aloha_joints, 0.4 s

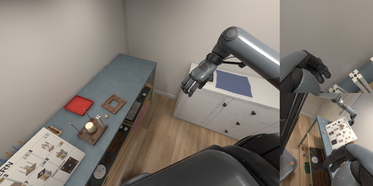R joints -17 81 27 113 124 -98 -78, 370 -401 405, -1 0 -100, -17 99 0, 64, tips 17 6 124, 27 87 125, 6 87 125, -16 87 121. L joints -14 45 30 77 37 -53 15, 350 757 191, 0 -1 -100, -70 -71 1, 39, tips 17 -19 123, 26 -74 124, 6 -75 124, -15 -76 121. Torso joints 902. Base. Camera 123 -27 803, 61 -23 -76, -35 -94 0
[-0.250, 0.785, 0.516, 1.352, 0.652, -0.933, 0.256, 0.41, 0.017, -0.019, 0.123, 0.026, -0.074, 0.124, 0.006, -0.075, 0.124, -0.015, -0.076, 0.121, -0.293, 1.408, 0.471, 1.977, 2.165, -1.707, -1.360, 0.66, 0.017, 0.006, 0.124, 0.027, 0.087, 0.125, 0.006, 0.087, 0.125, -0.016, 0.087, 0.121, 0.902, 0.000, 0.000, 0.000]

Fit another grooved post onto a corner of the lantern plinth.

[-0.208, 0.759, 0.473, 1.262, 0.619, -0.862, 0.247, 0.41, 0.017, -0.019, 0.123, 0.026, -0.075, 0.124, 0.006, -0.075, 0.124, -0.015, -0.076, 0.121, -0.294, 1.407, 0.472, 1.977, 2.165, -1.707, -1.360, 0.67, 0.017, 0.006, 0.124, 0.027, 0.086, 0.125, 0.006, 0.086, 0.125, -0.016, 0.086, 0.121, 0.902, 0.000, 0.000, 0.000]
